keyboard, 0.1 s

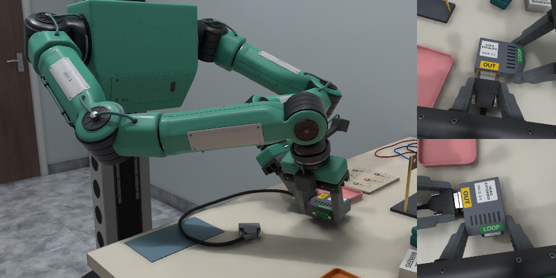R 217 312 728, 26 92 30, 74 0 -67, 59. L 206 310 806, 50 75 -45, -68 1 -73, 39. Camera 346, 0 23 97, 100 1 0

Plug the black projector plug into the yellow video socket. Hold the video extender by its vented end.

R> x10 L> x10
